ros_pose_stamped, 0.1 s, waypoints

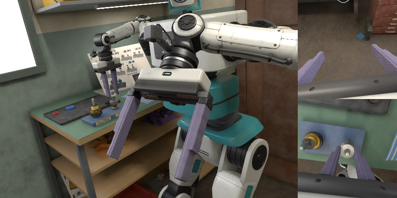R 185 -430 106, 0 1 -100, -99 -11 0, 36. L 511 319 210, 69 20 -69, 29 -96 0, 128. Base. Camera 687 615 429, -53 -78 -31, -79 59 -14
right_pose: {position: {x: 0.1851, y: -0.4301, z: 0.1060}, orientation: {x: -0.743, y: 0.669, z: 0.002, w: 0.002}}
right_gripper: {position: 0.0362}
left_pose: {position: {x: 0.5107, y: 0.3191, z: 0.2103}, orientation: {x: -0.911, y: -0.134, z: -0.387, w: 0.055}}
left_gripper: {position: 0.1280}
base: {forward: 0.0000, left: 0.0000, turn_left: 0.000}

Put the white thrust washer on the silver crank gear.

right_pose: {position: {x: 0.1851, y: -0.4300, z: 0.0963}, orientation: {x: -0.744, y: 0.668, z: 0.000, w: -0.001}}
right_gripper: {position: 0.0314}
left_pose: {position: {x: 0.5106, y: 0.3196, z: 0.2104}, orientation: {x: -0.910, y: -0.134, z: -0.388, w: 0.053}}
